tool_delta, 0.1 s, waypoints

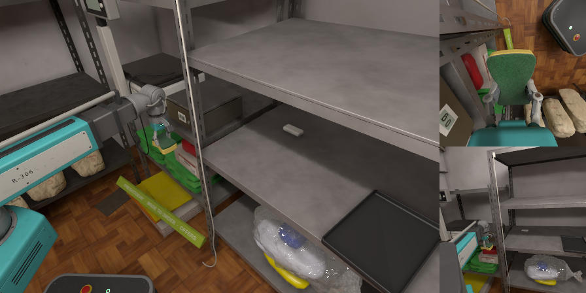R -264 597 848, -1 100 1, -76 0 -65, 40. Camera 665, -4 60 80, 100 7 0

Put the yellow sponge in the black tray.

R552518499500503499499
